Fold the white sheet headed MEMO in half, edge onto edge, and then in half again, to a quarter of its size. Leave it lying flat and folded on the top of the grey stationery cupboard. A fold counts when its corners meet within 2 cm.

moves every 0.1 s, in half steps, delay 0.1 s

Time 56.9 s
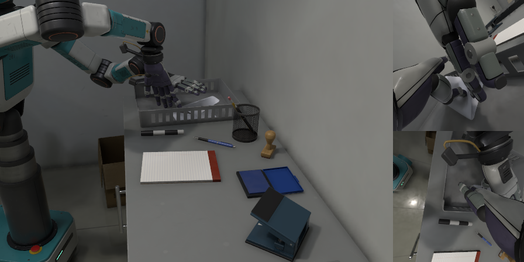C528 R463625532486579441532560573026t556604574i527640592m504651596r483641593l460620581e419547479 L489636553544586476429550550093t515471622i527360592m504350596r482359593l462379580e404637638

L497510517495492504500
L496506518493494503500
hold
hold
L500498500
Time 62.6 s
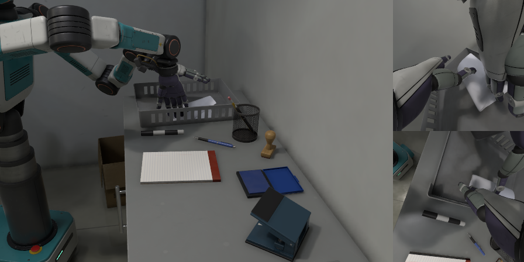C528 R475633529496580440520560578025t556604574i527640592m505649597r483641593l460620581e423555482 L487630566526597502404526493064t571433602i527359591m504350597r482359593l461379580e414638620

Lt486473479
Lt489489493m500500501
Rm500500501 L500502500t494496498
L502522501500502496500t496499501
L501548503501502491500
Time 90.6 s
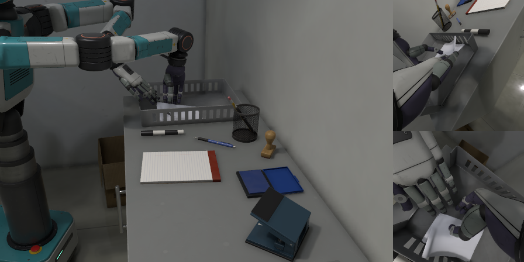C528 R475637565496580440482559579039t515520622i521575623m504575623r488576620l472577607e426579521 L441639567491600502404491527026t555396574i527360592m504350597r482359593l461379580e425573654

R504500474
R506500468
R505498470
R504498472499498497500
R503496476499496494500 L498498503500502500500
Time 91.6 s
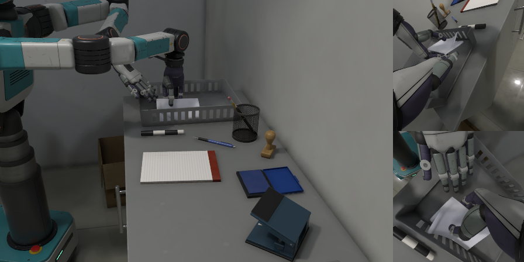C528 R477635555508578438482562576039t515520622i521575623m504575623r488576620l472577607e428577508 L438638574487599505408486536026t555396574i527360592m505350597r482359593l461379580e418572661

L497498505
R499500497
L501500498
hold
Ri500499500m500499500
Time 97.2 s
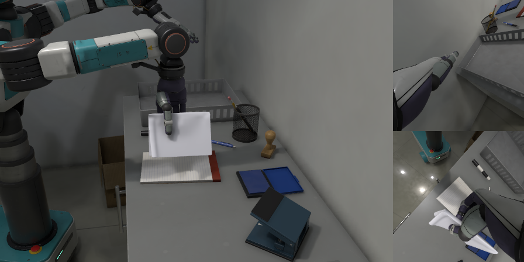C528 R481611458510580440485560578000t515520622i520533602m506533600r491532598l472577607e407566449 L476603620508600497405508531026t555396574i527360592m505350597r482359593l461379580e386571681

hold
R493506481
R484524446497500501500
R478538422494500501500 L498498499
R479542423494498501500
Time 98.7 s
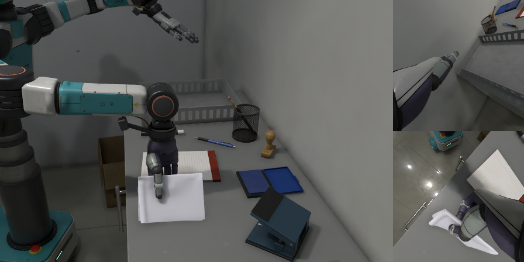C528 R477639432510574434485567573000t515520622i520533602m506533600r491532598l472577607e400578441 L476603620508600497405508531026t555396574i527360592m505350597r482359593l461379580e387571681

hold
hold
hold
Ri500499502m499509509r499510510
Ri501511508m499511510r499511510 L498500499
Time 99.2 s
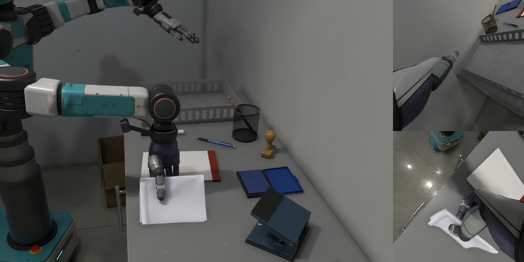C528 R478639432510574434485567573000t515520622i520533602m506533600r490532598l472577607e401578441 L477603620508600497405508531026t555396574i527360592m505350597r482359593l461379580e387571681

Ri501512509m500511510r499511509
Ri501512508m500512509r499513508
Ri500513507m500513508r499513507
Ri500513506m499514507r499514507
Ri500514505m499514506r499514506
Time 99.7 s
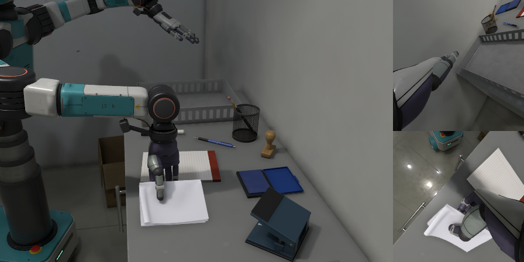C528 R477639432510574434485567573016t515520622i521550614m505553616r489552613l472577607e401578441 L476603620508600497405508531026t555396574i527360592m505350597r482359593l461379580e387571681

Ri500510504m499514505r499515505
Ri500507503m500513504r499513503
Ri500504502m500510502r500511501
Ri500504502m500505501
Ri500504502r500503500
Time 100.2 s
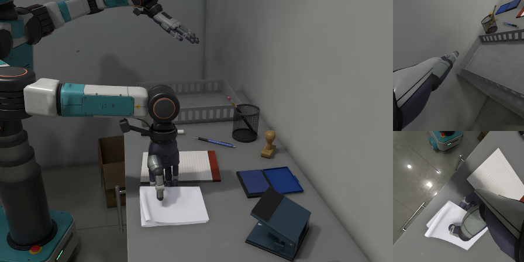C528 R477639432510574434485567573033t515520622i521564619m504573623r488573619l472577607e401578441 L476603620508600497405508531026t555396574i527360592m505350597r482359593l461379580e387571681

Ri500504502
Ri500504502
R500500500i500505501
Ri500505501
R499498502
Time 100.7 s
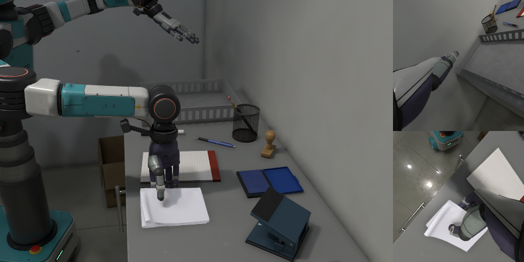C528 R477639432510574434485567573037t515520622i521571622m504574623r487574619l472577607e401579441 L476603621508600497405508531026t555396574i527360592m505350597r482359593l461379580e387571681

L500500500
R498500499 L501500498
hold
hold
R496498514
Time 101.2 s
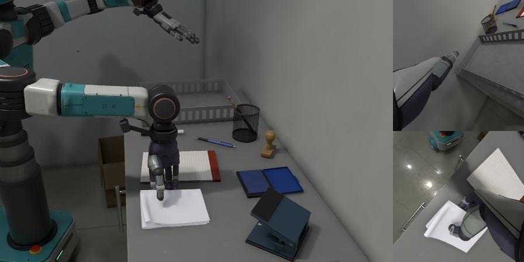C528 R477639432510574434485567573038t515520622i521573623m504574623r487574619l472577607e401579441 L477603620508600497405508531026t555396574i527360592m505350597r482359593l461379580e387571681

R492498528
R492498535
R495498535 L499498502
R496498533
R495494530502500501500
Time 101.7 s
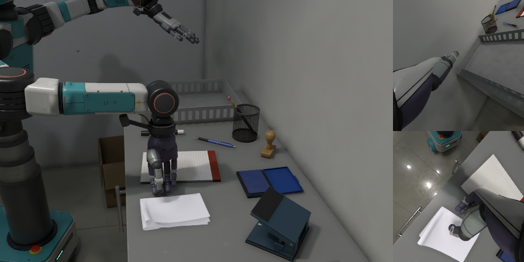C528 R476639440510574434485567573038t515520622i521573623m504574623r487574619l472577607e400579440 L477603620508600497405508531026t555396574i527360592m505350597r482359593l461379580e387571681

R503484521512502503500
R514472511523506505500
R521462501531508507500
R524460496531508507500
R517474496518506504500
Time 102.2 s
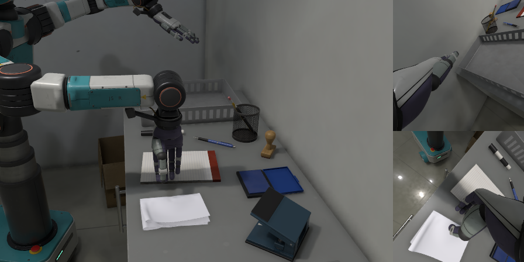C528 R479633444504585448486552584038t515520622i521573623m504574623r487574619l472577607e404578444 L476603620508600497405508531026t555396574i527360592m505350597r482359593l461379580e387571681

R504492500506502501500
hold
R497498498
R505498496501500498500
R529500487503494488500 L500500500
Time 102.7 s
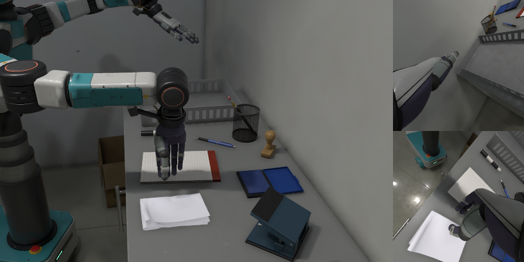C528 R480631444502588453487547587038t515520622i521573623m504574623r487574619l472577607e406577447 L476603620508600497405508531026t555396574i527360592m505350597r482359593l461379580e387571681

R550502477507488478500
R558504468507484474500
R558506468507484474500
R543516477506488480500
R526528485503494488500
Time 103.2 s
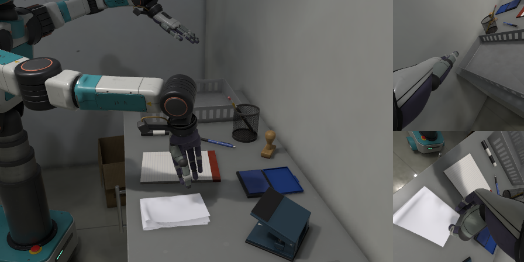C528 R494632437525588460486544589038t515520622i521573623m504574623r487574619l472577607e412578454 L476603620508600497405508531026t555396574i527360592m505350597r482359593l461379580e387571681

R513532491
R504532498
R500530500
R498524499 L500498500
R498514499
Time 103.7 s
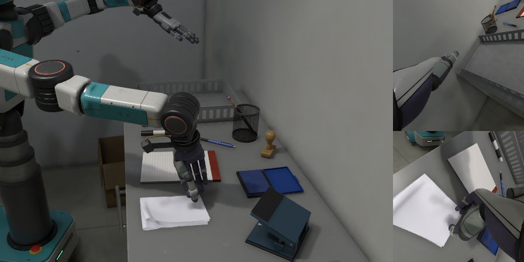C528 R497641436529588462486544589037t515520622i521572623m504574623r487574619l472577607e416582460 L476603620508600497405508531026t555396574i527360592m505350597r482359593l461379580e387571681

Ri501503500
Ri502507501
Ri502509501
Ri503510501 L500500500
Ri503513500
R498500496i503514500
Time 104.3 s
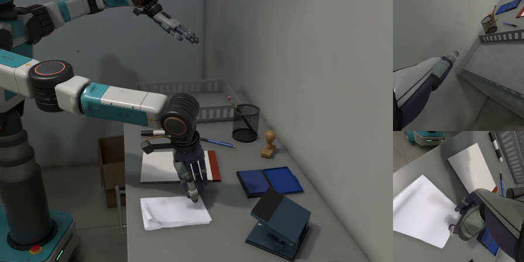C528 R497641436529588462486543589037t515520622i521571623m504573623r487574619l472577607e416582461 L476603620508600497405508531026t555396574i527360592m505350597r482359593l461379580e387571681

R498468496i502514500
R490440496502500501500i501514500
R461448490506502506500i498500500e463474442 L497496501
R432484481512504515500i498492500
R418504472517506518500i498489500
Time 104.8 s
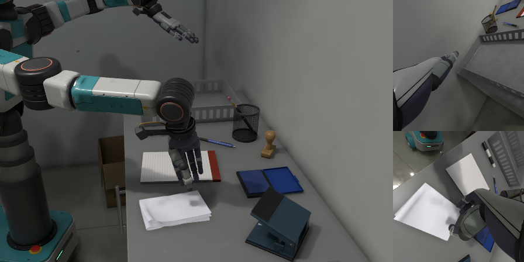C528 R491632435525590464485541590043t515520622i522584623m504573623r487574619l472577607e412578454 L476603621508600497405508531026t555396574i527360592m505350597r482359593l461379580e386571681

R416504476517506518500
R415500478515504517500i500496500
R424502478514504516500
R456502487510504511500
R487500499 L500500500
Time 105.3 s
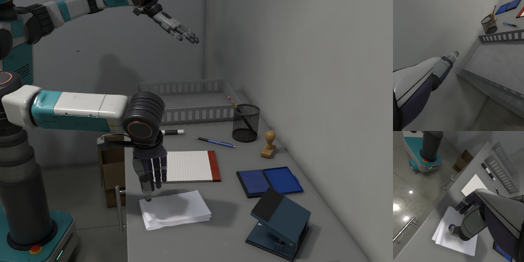C528 R470634429510597476485525596038t515520622i521574623m504573623r487574619l472577607e396581437 L476603620508600497405508531026t555396574i527360592m505350597r482359593l461379580e387571681

L499500502
hold
R500504500500498500500
R501520503501494498500
R498532503499492497500
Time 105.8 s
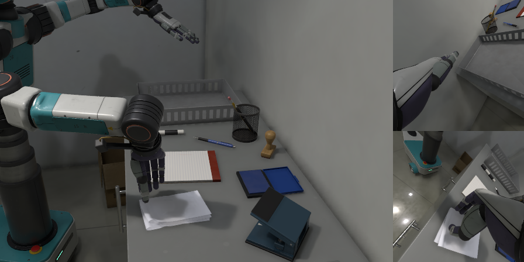C528 R469635429510597477484524596038t515520622i521574623m504573623r487574619l472577607e396581437 L477603620508600497405508531026t555396574i527360592m505350597r482359593l461379580e387571681

R498532503 L500498500
R501528503e502506501 L502500501
R502524501
R502518501501500498500
R500512500
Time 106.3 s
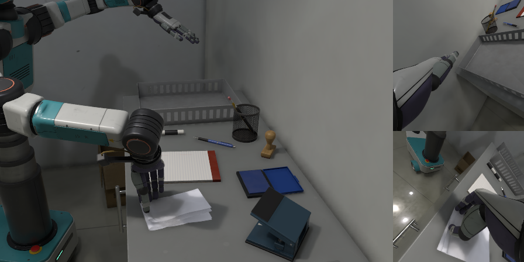C528 R469642430511597478481524595037t515520622i521573623m504573623r487574619l472577607e396584437 L476603620508600497405508531026t555396574i527360592m505350597r482359593l461379580e387571681

R499510497
R499510497i499503500 L500500500
Ri499505500
Ri499506500 L501498498
Ri499507500
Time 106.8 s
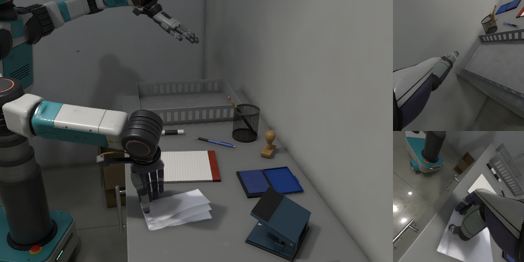C528 R469642430512597478481523595037t515520622i521572623m504572623r487574619l472577607e396584437 L476603621508600497405508531026t555396574i527360592m505350597r482359593l461379580e387571681

Ri499508500 L501500498
R499502497i499509500
R499484497
R500462500i500505500
R499446502i501498500
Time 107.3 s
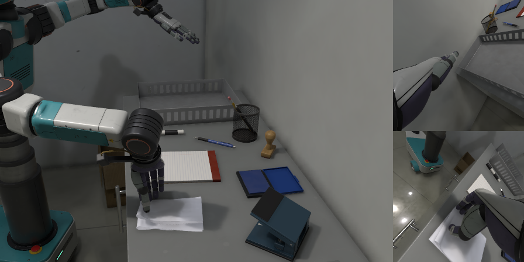C528 R469640429512597478481524595041t515520622i520580623m504573623r487574619l472577607e396584437 L477603620508600497405508531026t555396574i527360592m505350597r482359593l461379580e387571681

R497452501i501494500
R499476497 L501500498
Ri500496500 L501500498
R498498499
hold
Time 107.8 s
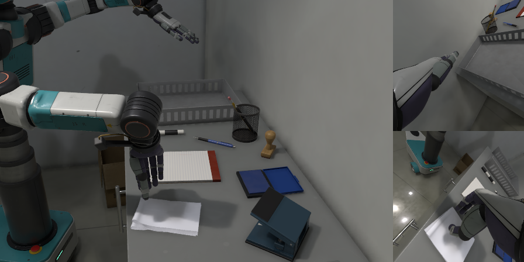C528 R469632430512597478481524595038t515520622i521574623m504573623r487574619l472577607e395580436 L476603620508600497405508531026t555396574i527360592m505350597r482359593l461379580e387571681

hold
R498498468494506501500
R499498441486512503500
R497502437485514502500
R498508447487512501500
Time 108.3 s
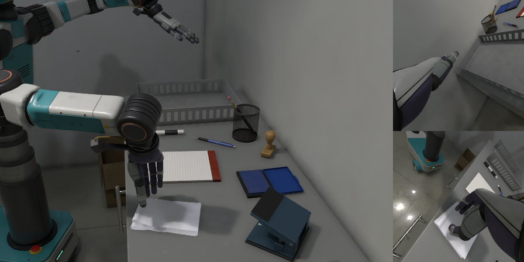C528 R469632421509595471486530595038t515520622i521574623m504573623r487574619l472577607e397580437 L476603620508600497405508531026t555396574i527360592m505350597r482359593l461379580e387571681

R498518466492508502500
R500530486
R499536497
R502534501
R511520509
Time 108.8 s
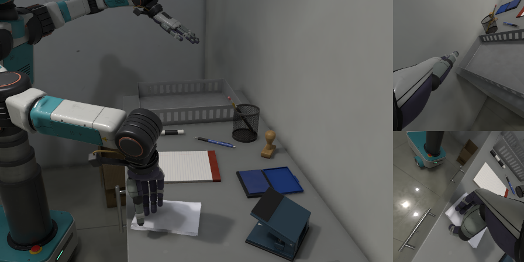C528 R469639415506594466491534594038t515520622i521573623m504573623r487574619l472577607e399581440 L477603620508600497405508531026t555396574i527360592m505350597r482359593l461379580e387571681

R524504518 L500498500
R531500522 L502500501
R531500522
R519504514
R506510506 L499498502
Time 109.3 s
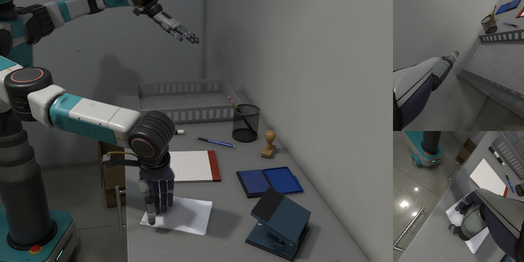C528 R475641419507594466491534594038t515520622i521573623m504573623r487574619l472577607e408582449 L476603620508600497405508531026t555396574i527360592m505350597r482359593l461379580e387571681

hold
hold
hold
R498506496 L499500497
hold
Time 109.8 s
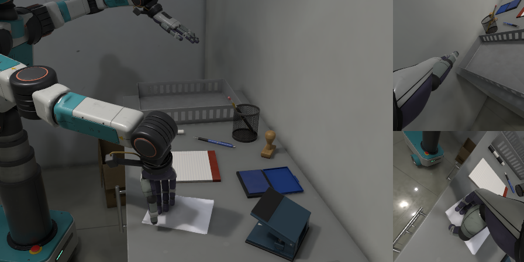C528 R475642420507594467490534594036t515520622i521572623m504572623r487574619l472577607e410582451 L476603621508600497405508531026t555396574i527360592m505350597r482359593l461379580e387571681

L501500498
hold
hold
R499496497
R499486497
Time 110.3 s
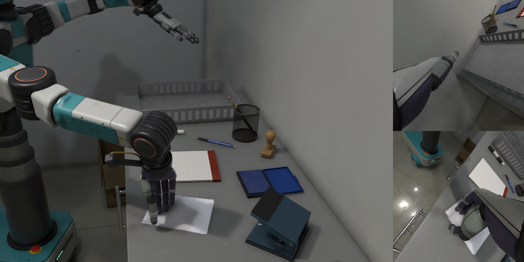C528 R475642419507594467491534594037t515520622i521572623m504572623r487574619l472577607e409582450 L477603620508600497405508531026t555396574i527360592m505350597r482359593l461379580e387571681

R499476497
R498472499
R498472499
R498470499 L501500498
R498456503
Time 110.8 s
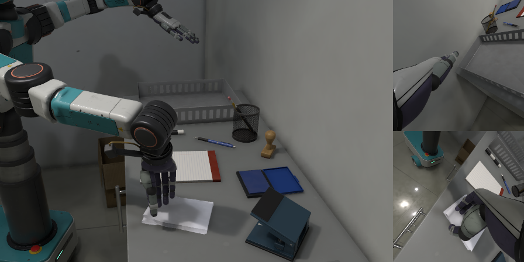C528 R475636419507594466491534593038t515520622i521573623m504573623r487574619l472577607e408580449 L477603620508600497405508531026t555396574i527360592m505350597r482359593l461379580e387571681

R498446515e480470478
R497450538497498501500
R492462561494498501500
R492466577494498501500
R493464587496498502500
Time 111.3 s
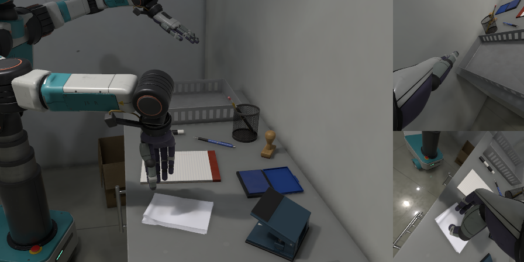C528 R474624429506593463490537592038t515520622i521573623m504573623r487574619l472577607e401574441 L476603620508600497405508531026t555396574i527360592m505350597r482359593l461379580e387571681

R492462592496498502500
R492464589494498501500
R494474562 L500498500
R497488527
hold
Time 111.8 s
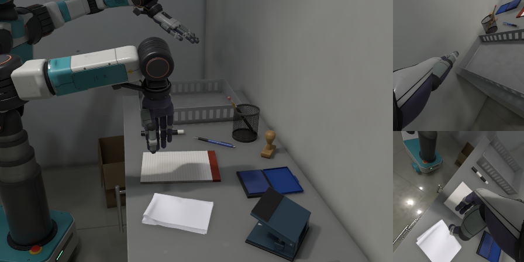C528 R473615449506591459488541590038t515520622i521573623m504573623r487574619l472577607e398572439 L477603621508600497405508531026t555396574i527360592m505350597r482359593l461379580e387571681

hold
hold
R502500501
L499500502
hold
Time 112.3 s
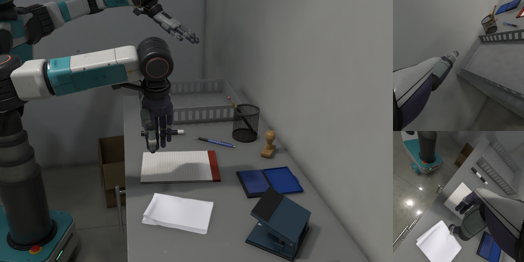C528 R473615449506591460488540591038t515520622i521573623m504573623r487574619l472577607e398572439 L477603620508600497405508531026t555396574i527360592m505350597r482359593l461379580e387571681

R500500500
hold
hold
L499498497
hold
hold
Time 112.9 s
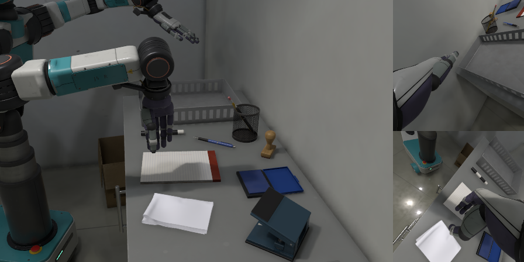C528 R473615449506591460488540591038t515520622i521573623m504573623r487574619l472577607e398572439 L477603620508600497405508531026t555396574i527360592m505350597r482359593l461379580e387571681

hold
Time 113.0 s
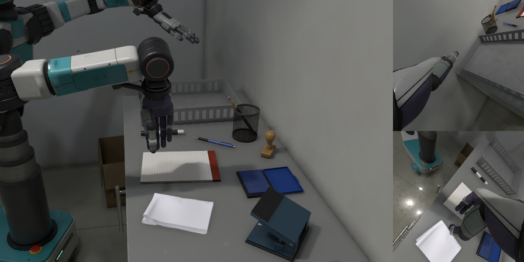C528 R473615449506591460488540591038t515520622i521573623m504573623r487574619l472577607e398572439 L477603620508600497405508531026t555396574i527360592m505350597r482359593l461379580e387571681

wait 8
L501500498
Re500492500
R498498499
L500500500
R497500501499500502500
hold
R499498502 L496498502
hold
L500498500
R500500500
done
